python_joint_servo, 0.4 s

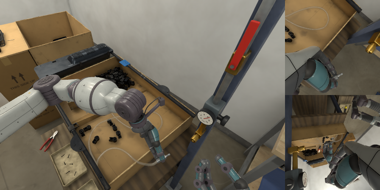R joints 122 76 -76 96 -22 69 -27, 732 -317 411, 51 84 20, -51 47 -72, 18, tips 21 39 153, 29 77 155, 6 77 154. L joints 118 24 -72 100 89 -83 143, 707 -165 249, -18 -83 -53, -35 -45 82, 11, tips 21 -40 154, 30 -71 155, 6 -72 154. Torso joints 313. Camera 481 -291 853, 49 49 -72, 71 -70 0
right.servo_j([2.131, 1.323, -1.335, 1.674, -0.379, 1.201, -0.472])
right.gripper.move(0.018)
right.move_thumb(0.021, 0.039, 0.153)
right.move_index(0.029, 0.077, 0.155)
right.move_middle(0.006, 0.077, 0.154)
left.servo_j([2.066, 0.418, -1.265, 1.749, 1.557, -1.440, 2.495])
left.gripper.move(0.011)
left.move_thumb(0.021, -0.040, 0.154)
left.move_index(0.030, -0.071, 0.155)
left.move_middle(0.006, -0.072, 0.154)
torso.move(0.313)

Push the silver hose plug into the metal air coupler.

right.servo_j([2.133, 1.323, -1.333, 1.673, -0.379, 1.202, -0.471])
left.servo_j([2.040, 0.370, -1.229, 1.662, 1.614, -1.371, 2.724])
left.gripper.move(0.000)
left.move_thumb(0.024, -0.055, 0.149)
left.move_index(0.029, -0.059, 0.151)
left.move_middle(0.006, -0.068, 0.153)
torso.move(0.312)
